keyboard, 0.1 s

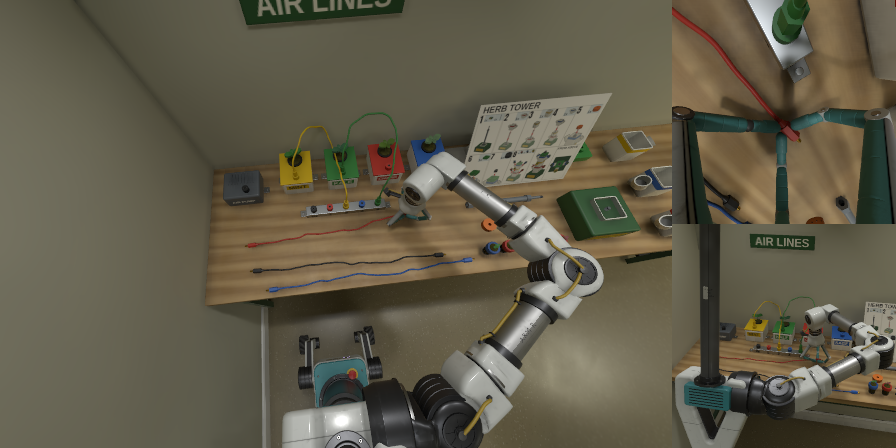R 248 856 357, 10 99 11, 79 -14 59, 12, tips 0 -11 165, 13 8 167, -9 1 165. Base. Camera 848, 0 93 36, 100 0 0

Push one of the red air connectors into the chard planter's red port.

> d2 r16 s1 i1 e1 j1 x11
